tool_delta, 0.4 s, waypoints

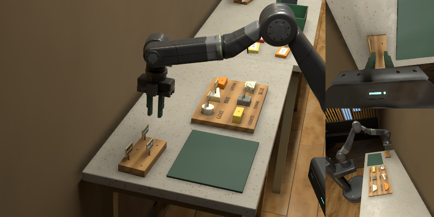R -1 846 1536, -1 100 -4, 93 -1 -36, 24. Base. Camera 991, 1 48 88, 100 -3 0

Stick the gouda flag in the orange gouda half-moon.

R406468513501499501500 B500500500
